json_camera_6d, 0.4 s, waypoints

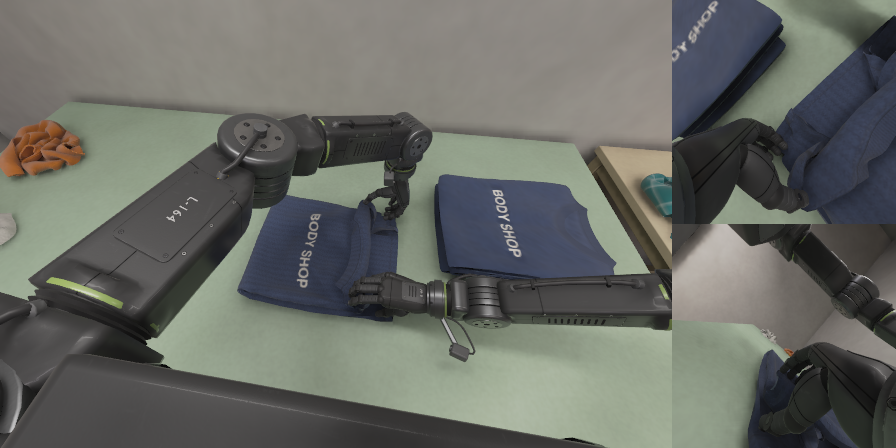R 59 159 512, -59 39 70, -78 -50 -38, 56, tips 13 4 104, 18 73 105, 3 74 105, -11 72 103, -24 69 93. L 102 -37 651, -59 39 70, -78 -50 -38, 55, tips 13 -5 104, 18 -73 105, 3 -73 105, -11 -71 103, -23 -72 93. Base. Head 9 54. Camera 1349, 0 -58 -81
{"right": {"position": [0.059, 0.159, 0.512], "rotation": [-0.200, 0.772, -0.604, -0.779, -0.499, -0.380], "gripper": 0.056, "thumb": [0.013, 0.004, 0.104], "index": [0.018, 0.073, 0.105], "middle": [0.003, 0.074, 0.105], "ring": [-0.011, 0.072, 0.103], "little": [-0.024, 0.069, 0.093]}, "left": {"position": [0.102, -0.037, 0.651], "rotation": [-0.200, 0.774, -0.600, -0.780, -0.497, -0.381], "gripper": 0.055, "thumb": [0.013, -0.005, 0.104], "index": [0.018, -0.073, 0.105], "middle": [0.003, -0.073, 0.105], "ring": [-0.011, -0.071, 0.103], "little": [-0.023, -0.072, 0.093]}, "base": [0.000, 0.000, 0.000], "head": [0.150, 0.948]}

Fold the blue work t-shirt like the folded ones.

{"right": {"position": [0.058, 0.157, 0.512], "rotation": [-0.207, 0.778, -0.594, -0.874, -0.419, -0.245], "gripper": 0.056, "thumb": [0.013, 0.004, 0.104], "index": [0.018, 0.074, 0.105], "middle": [0.003, 0.074, 0.105], "ring": [-0.010, 0.074, 0.102], "little": [-0.023, 0.075, 0.092]}, "left": {"position": [0.100, -0.037, 0.651], "rotation": [-0.206, 0.780, -0.591, -0.875, -0.417, -0.245], "gripper": 0.057, "thumb": [0.013, -0.004, 0.105], "index": [0.018, -0.074, 0.105], "middle": [0.003, -0.074, 0.105], "ring": [-0.010, -0.074, 0.103], "little": [-0.023, -0.075, 0.092]}, "base": [0.000, 0.000, 0.000], "head": [0.150, 0.948]}
